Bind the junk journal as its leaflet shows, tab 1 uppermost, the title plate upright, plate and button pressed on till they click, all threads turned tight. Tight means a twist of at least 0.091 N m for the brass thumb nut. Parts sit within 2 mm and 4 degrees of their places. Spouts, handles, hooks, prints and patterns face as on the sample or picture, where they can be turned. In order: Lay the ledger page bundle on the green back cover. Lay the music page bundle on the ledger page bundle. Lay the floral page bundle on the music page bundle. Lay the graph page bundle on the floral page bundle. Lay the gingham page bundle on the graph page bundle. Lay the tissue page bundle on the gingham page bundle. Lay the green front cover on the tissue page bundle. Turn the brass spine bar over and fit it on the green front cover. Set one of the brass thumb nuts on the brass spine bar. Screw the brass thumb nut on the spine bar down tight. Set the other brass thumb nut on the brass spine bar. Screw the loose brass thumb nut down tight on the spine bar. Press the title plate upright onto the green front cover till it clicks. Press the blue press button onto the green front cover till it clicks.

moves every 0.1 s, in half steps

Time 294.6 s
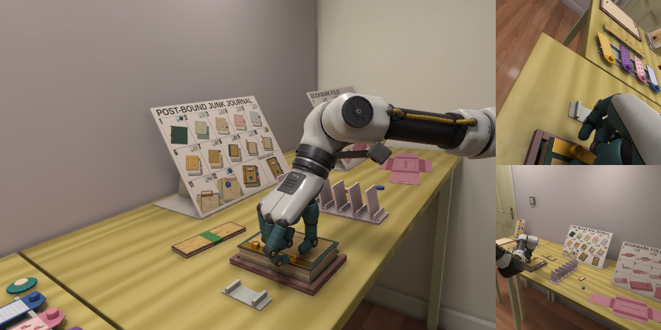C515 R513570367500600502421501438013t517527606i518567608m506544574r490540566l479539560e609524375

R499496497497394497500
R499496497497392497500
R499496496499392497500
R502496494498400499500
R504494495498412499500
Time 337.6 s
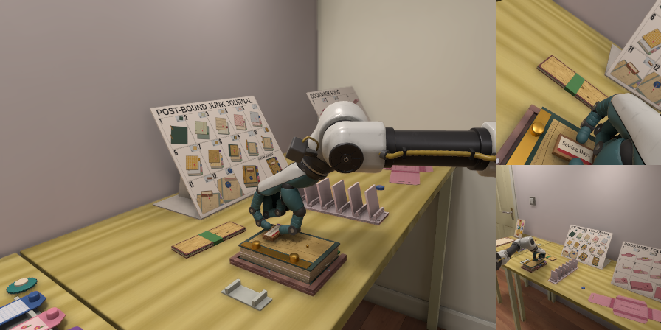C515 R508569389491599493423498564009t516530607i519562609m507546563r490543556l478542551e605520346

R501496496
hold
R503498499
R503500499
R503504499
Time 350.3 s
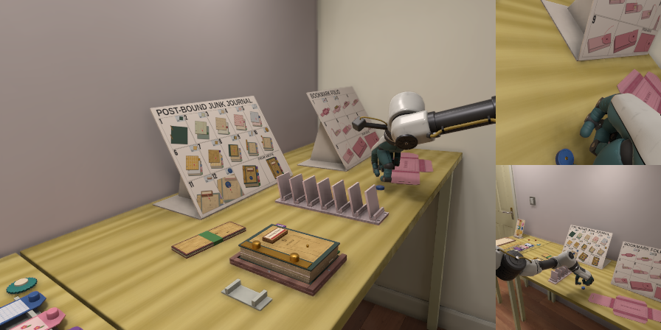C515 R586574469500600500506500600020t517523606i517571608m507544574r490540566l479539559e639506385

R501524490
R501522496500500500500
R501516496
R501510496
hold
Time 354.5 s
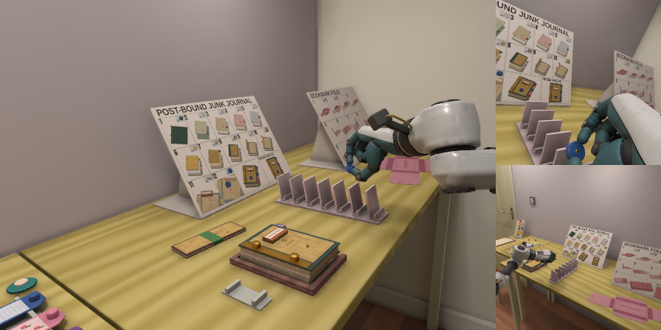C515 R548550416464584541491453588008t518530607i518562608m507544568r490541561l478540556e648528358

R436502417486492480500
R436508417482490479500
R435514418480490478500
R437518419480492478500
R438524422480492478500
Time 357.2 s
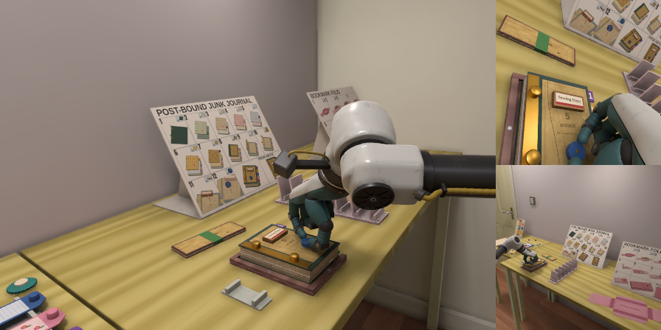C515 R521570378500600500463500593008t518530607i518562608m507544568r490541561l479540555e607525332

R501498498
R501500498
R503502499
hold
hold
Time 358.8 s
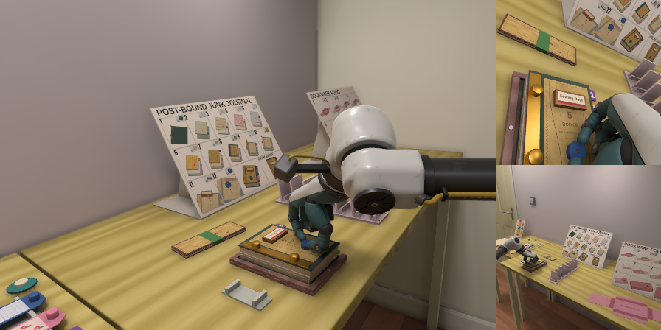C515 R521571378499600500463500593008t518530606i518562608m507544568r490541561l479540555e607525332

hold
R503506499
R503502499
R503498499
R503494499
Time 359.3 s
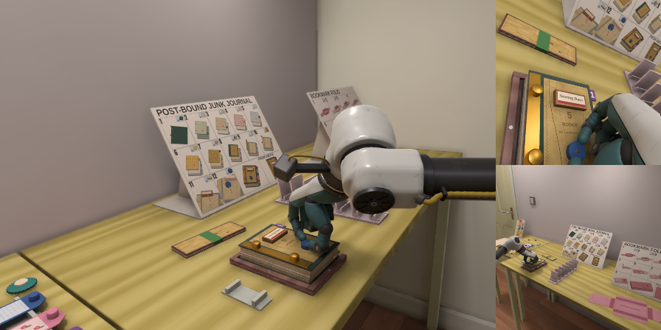C515 R521571378500600500463500593008t518530607i518562608m507544568r490541561l479540555e607525332

hold
R501492498
hold
hold
hold
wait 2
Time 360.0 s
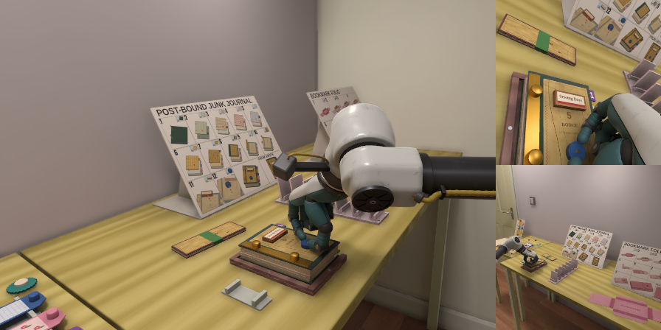C515 R521570378500600500463500593008t518530607i518562608m507544568r490541561l479540555e607525332

hold
R501494498
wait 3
R503498497
R503500497
R501500498
R501498498
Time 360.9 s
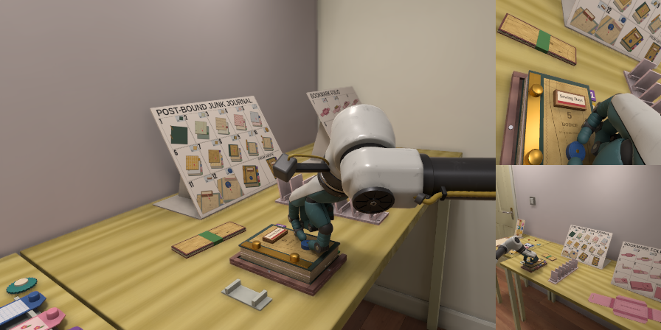C515 R521571378500600500463500593008t518530607i518562608m507544568r490541561l479540555e607525332

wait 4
R503500499
hold
hold
Rt499501499i500497499
Rt499500500i500499500
Rt500498500i500502500
Rt500495501i500505500
Rt499491500i499510500m500500502r500500501l500500501
Rt499494500i499508499m500500503r500500502l500500502
Rt499498499i499504499m500500504r500499504
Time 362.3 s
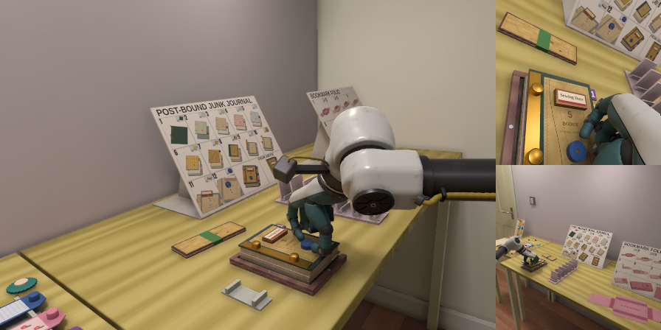C515 R521571378500600500463500593020t517522607i517571608m507544570r490541562l479540556e607525332

Rm500500503l500500502
R501494498i500499500m500500503r500500502l500500502
R501492498r500500502
R501484498l500500501
R503472499
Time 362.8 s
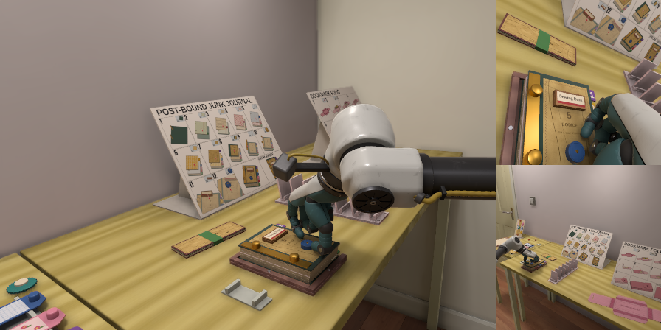C515 R521571378500600500463500593019t516523606i517571607m507544574r490540566l478540558e607525332

R503460497504500508500l500499501
R505450498510500520500
R508446496513500530500
R508442496516500533500
R508442496516500535500l501500500
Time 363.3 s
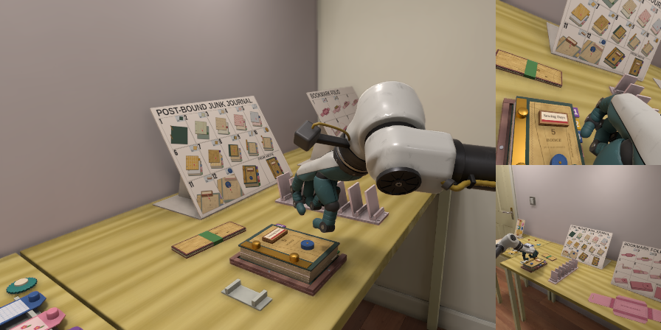C515 R521558378482598508465486592019t516523606i517571607m507544574r490540566l478539559e615529330

R508442496516500535500
R508442496516500533500
R508444496514500532500
R508450496512500532500
R507460498512500527500
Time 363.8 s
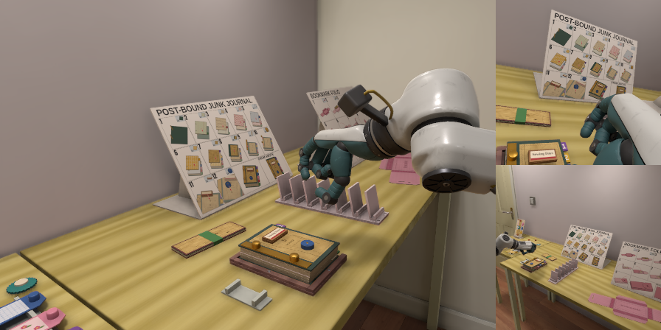C515 R521545378455587520472465589019t516523606i517571607m507544574r490540566l479539559e625532328

R505474498510500520500
hold
R501494498
hold
hold
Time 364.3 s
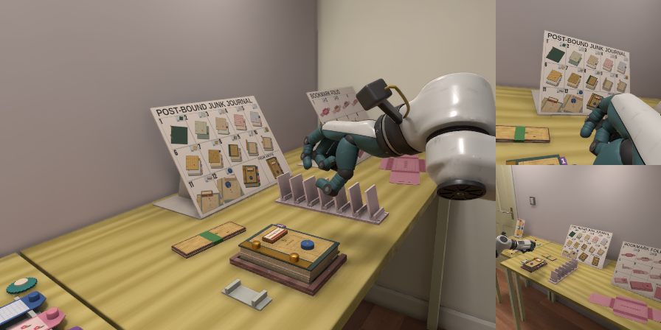C515 R522541378448582523475459588019t516523606i517571607m507544574r490540566l479539559e628533327

hold
hold
hold
hold
hold
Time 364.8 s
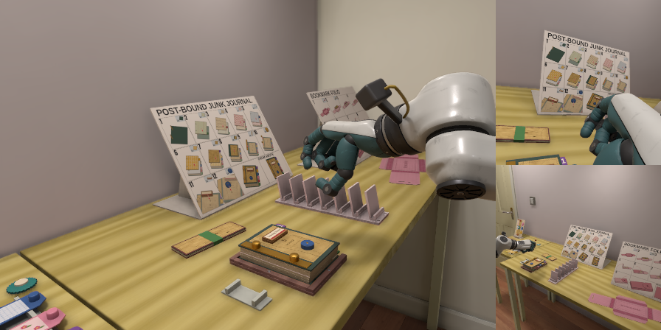C515 R522541378448582523475459588019t516523606i517571607m507544574r490540566l479539559e628533327

done
